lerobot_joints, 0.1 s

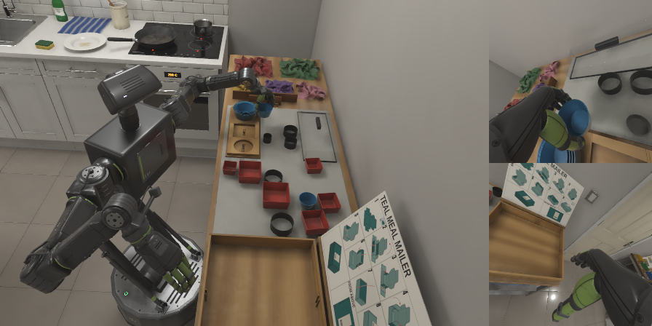R joints 92 72 -48 106 -98 101 -150, 433 -372 309, 0 0 -100, 100 0 0, 96, tips 15 -12 123, 21 106 124, 4 106 125, -13 107 122, -28 104 102. L joints 123 117 -101 108 53 -87 47, 267 657 129, 1 0 -100, -48 -88 0, 77, tips 15 -4 124, 21 -95 126, 4 -95 125, -12 -90 121, -28 -91 108. Torso joints 411. Base. Camera 770 -729 1140, -28 67 -69, 90 43 5
{"right_j1.pos": 92.3, "right_j2.pos": 71.7, "right_j3.pos": -48.5, "right_j4.pos": 106.5, "right_j5.pos": -97.6, "right_j6.pos": 100.7, "right_j7.pos": -149.7, "right_grip.pos": 100, "right_thumb_x.pos": 14.9, "right_thumb_y.pos": -12.0, "right_thumb_z.pos": 123.1, "right_index_x.pos": 21.1, "right_index_y.pos": 105.6, "right_index_z.pos": 124.2, "right_middle_x.pos": 3.9, "right_middle_y.pos": 106.3, "right_middle_z.pos": 125.3, "right_ring_x.pos": -12.6, "right_ring_y.pos": 106.7, "right_ring_z.pos": 121.6, "right_little_x.pos": -28.2, "right_little_y.pos": 104.3, "right_little_z.pos": 102.2, "left_j1.pos": 123.3, "left_j2.pos": 117.3, "left_j3.pos": -101.2, "left_j4.pos": 108.4, "left_j5.pos": 53.2, "left_j6.pos": -87.1, "left_j7.pos": 47.3, "left_grip.pos": 80, "left_thumb_x.pos": 15.1, "left_thumb_y.pos": -3.8, "left_thumb_z.pos": 124.4, "left_index_x.pos": 20.9, "left_index_y.pos": -95.4, "left_index_z.pos": 125.6, "left_middle_x.pos": 4.0, "left_middle_y.pos": -95.2, "left_middle_z.pos": 125.4, "left_ring_x.pos": -12.4, "left_ring_y.pos": -90.2, "left_ring_z.pos": 121.2, "left_little_x.pos": -27.5, "left_little_y.pos": -91.3, "left_little_z.pos": 108.5, "t1.pos": 411.1, "forward.pos": 0.0, "left.pos": 0.0, "turn_left.pos": 0.0}

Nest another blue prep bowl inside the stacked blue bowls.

{"right_j1.pos": 92.4, "right_j2.pos": 71.7, "right_j3.pos": -48.5, "right_j4.pos": 106.5, "right_j5.pos": -97.6, "right_j6.pos": 100.8, "right_j7.pos": -149.7, "right_grip.pos": 100, "right_thumb_x.pos": 14.9, "right_thumb_y.pos": -12.0, "right_thumb_z.pos": 123.1, "right_index_x.pos": 21.1, "right_index_y.pos": 105.6, "right_index_z.pos": 124.2, "right_middle_x.pos": 3.9, "right_middle_y.pos": 106.3, "right_middle_z.pos": 125.3, "right_ring_x.pos": -12.6, "right_ring_y.pos": 106.7, "right_ring_z.pos": 121.6, "right_little_x.pos": -28.2, "right_little_y.pos": 104.3, "right_little_z.pos": 102.2, "left_j1.pos": 122.9, "left_j2.pos": 124.5, "left_j3.pos": -94.2, "left_j4.pos": 110.1, "left_j5.pos": 55.0, "left_j6.pos": -89.4, "left_j7.pos": 39.0, "left_grip.pos": 64, "left_thumb_x.pos": 15.2, "left_thumb_y.pos": -16.2, "left_thumb_z.pos": 124.3, "left_index_x.pos": 21.3, "left_index_y.pos": -88.6, "left_index_z.pos": 126.4, "left_middle_x.pos": 4.4, "left_middle_y.pos": -91.4, "left_middle_z.pos": 125.5, "left_ring_x.pos": -12.2, "left_ring_y.pos": -88.0, "left_ring_z.pos": 121.2, "left_little_x.pos": -27.6, "left_little_y.pos": -92.3, "left_little_z.pos": 108.5, "t1.pos": 410.8, "forward.pos": -0.2, "left.pos": 0.2, "turn_left.pos": 0.0}
